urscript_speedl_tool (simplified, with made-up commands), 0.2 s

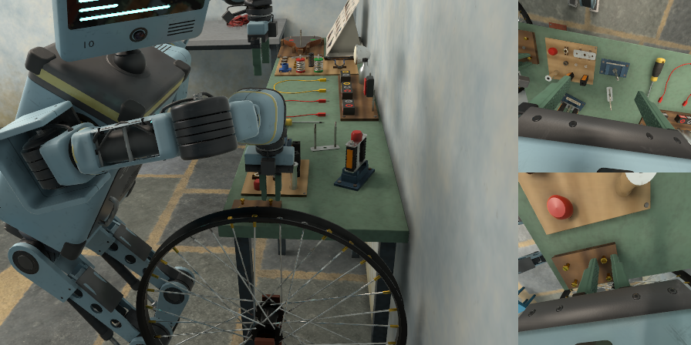R -1 600 1008, -1 100 0, 99 1 -13, 22. L -11 362 1307, 0 100 0, 19 0 98, 110. Base. Camera 1462, -2 47 88, 100 5 0

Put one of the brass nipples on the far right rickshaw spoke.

right: speedl(in_tool([-0.003, -0.002, 0.029, 0.00, 0.00, 0.00]), a=5)
right: rq_move(204)
left: speedl(in_tool([0.000, 0.000, 0.000, 0.00, 0.00, 0.00]), a=5)
left: rq_move(0)
set_base([0.000, 0.000, 0.00])
